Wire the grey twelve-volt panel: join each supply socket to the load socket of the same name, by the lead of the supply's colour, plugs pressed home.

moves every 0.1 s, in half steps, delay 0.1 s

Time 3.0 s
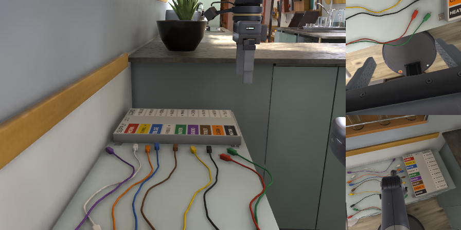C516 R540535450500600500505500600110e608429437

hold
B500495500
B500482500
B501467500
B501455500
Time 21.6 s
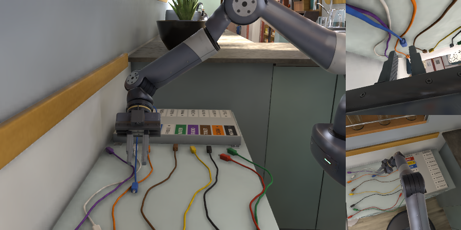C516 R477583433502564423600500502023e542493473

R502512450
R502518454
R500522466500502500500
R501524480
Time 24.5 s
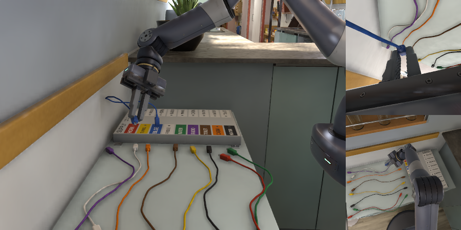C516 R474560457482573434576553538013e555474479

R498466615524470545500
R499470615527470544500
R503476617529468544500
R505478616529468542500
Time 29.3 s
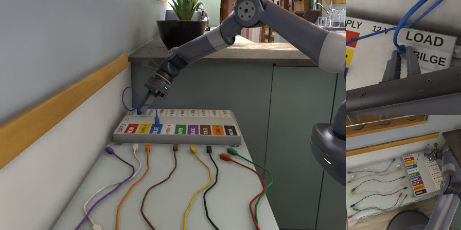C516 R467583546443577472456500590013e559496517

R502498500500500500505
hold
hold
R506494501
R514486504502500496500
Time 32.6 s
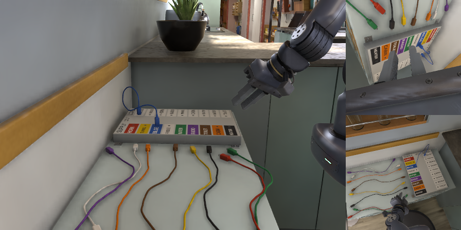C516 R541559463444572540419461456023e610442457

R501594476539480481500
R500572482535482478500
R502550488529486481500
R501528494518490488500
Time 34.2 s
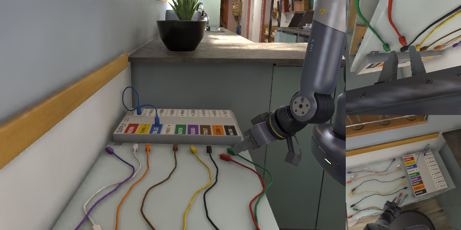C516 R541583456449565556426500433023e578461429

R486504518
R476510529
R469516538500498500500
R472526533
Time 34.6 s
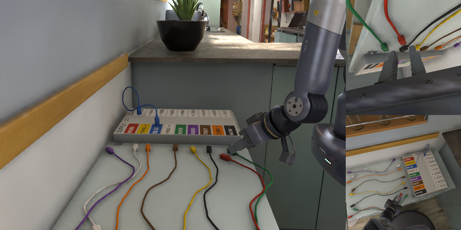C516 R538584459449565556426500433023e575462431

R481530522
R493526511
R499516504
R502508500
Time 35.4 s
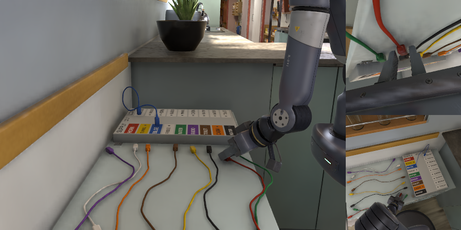C516 R534591464448565556427500432023e566469433

hold
hold
hold
hold
R502492500
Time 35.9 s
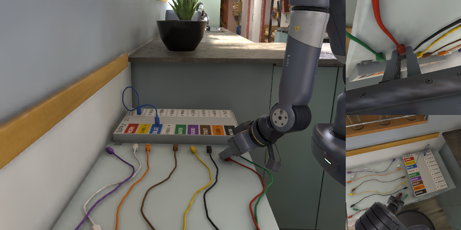C516 R534591464448565556427500432013e566469433

R502484500
R500470502500502502500
R498456504496506503500
R487446508484520514500
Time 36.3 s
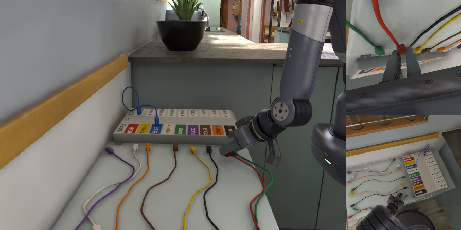C516 R533586464448565556426499433013e569466435

R472446517472538527500
R456462527463554538500
R445476533456566543500
R439486535454570547500
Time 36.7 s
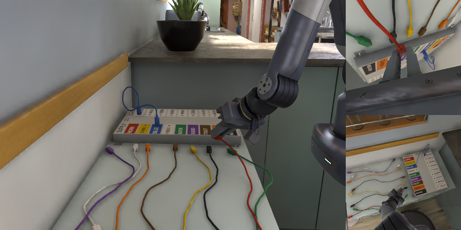C516 R526577468452567557412469463013e576457443

R439492535455570549500
R439496535460570547500
R439498535460570547500
R439500535461572550500
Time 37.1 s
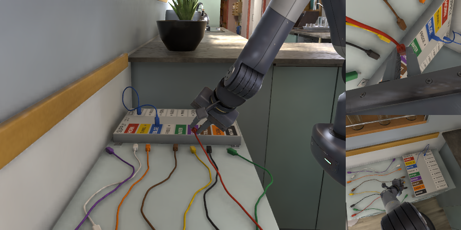C516 R512575476459570558427437525013e573458450

R439500535463572550500
R439502535465572550500
R441502535466574548500
R441502537468574548500
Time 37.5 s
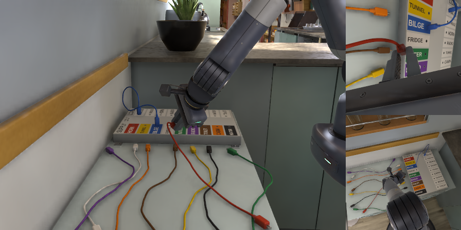C516 R499576483466573560480432571013e566462455

R439502537469574551500
R441504537471576551500
R443502539473576551500
R445502539476576549500
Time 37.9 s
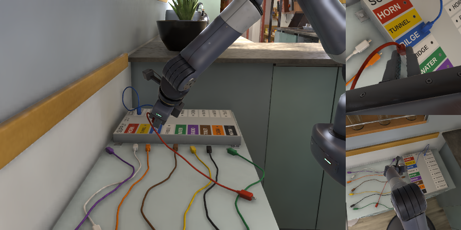C516 R485577491473575560546455577013e558469459

R444502541476576549500
R446504544480570546500
R452504548485562540500
R461504552491538527500
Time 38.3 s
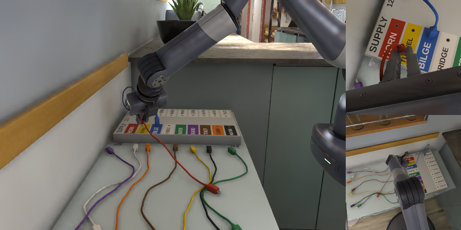C516 R473578500480577560590491542013e551478464

R469504555494516513500
R480504548
R489504539
R495502526502500500500
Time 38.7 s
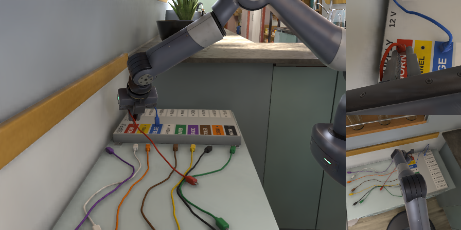C516 R466579511481578560595500530013e547484470

R496500516
hold
R502498502
hold
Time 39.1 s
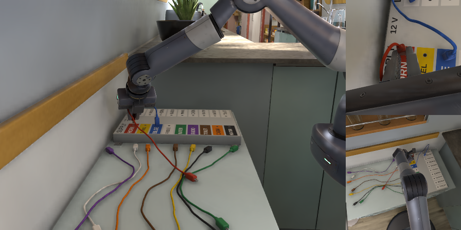C516 R466580514481577561595500530013e546486472

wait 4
R502498498
hold
R502498500
hold
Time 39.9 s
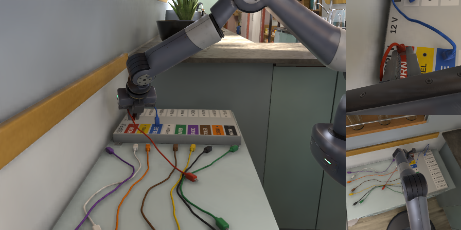C516 R466580513481577561595500530013e546486472

hold
hold
R502504500
R502510500
R502514500
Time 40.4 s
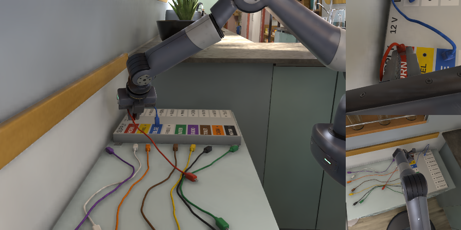C516 R466580514481577561595500530013e546486472

R502514500
R502514500
R504518501498500500500
R504516499
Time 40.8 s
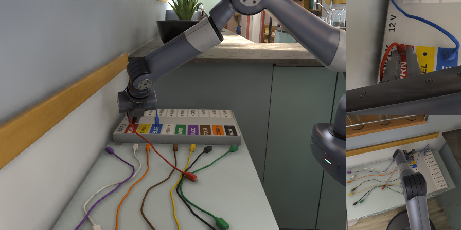C516 R466583514481577561595500530013e545487472

hold
hold
R504520501
R504526501
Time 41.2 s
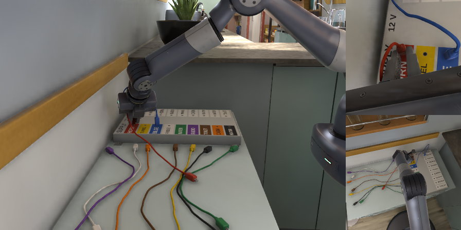C516 R466583514480576561595501530013e545488472

R504524499
R504524499
hold
hold
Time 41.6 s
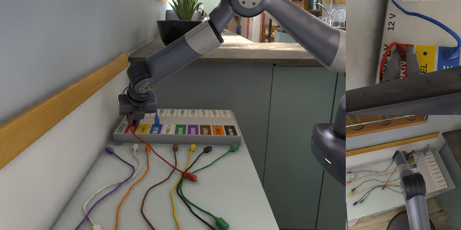C516 R466584514480576562595501530013e544488472

hold
R502518500
R502510500
R502504500
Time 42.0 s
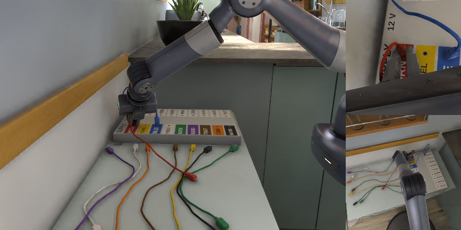C516 R466584514480576562595501530013e544488472

R502500500
R502498500
hold
hold
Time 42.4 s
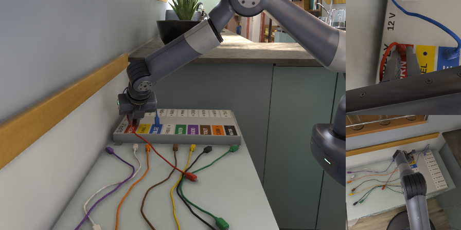C516 R466584514481577560595500530013e545488472

R502498500500500500510
R502498500500500500506
hold
hold
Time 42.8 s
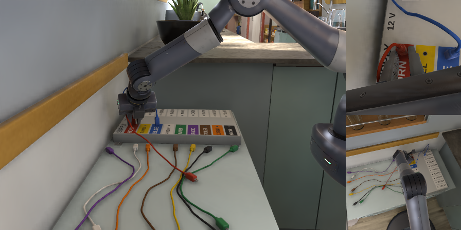C516 R466584514481577560595500530019e545488472

R502498496
R503492492
R506484483
R512476471
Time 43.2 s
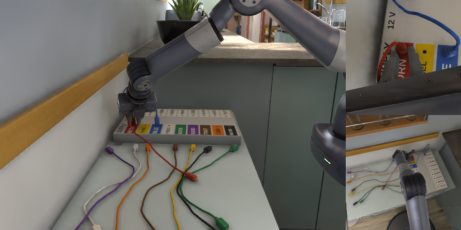C516 R466583512481577560595500530019e545487472

R515468458496500498500
R519466446489498491500
R526470439482498484504
R531480433471498476500
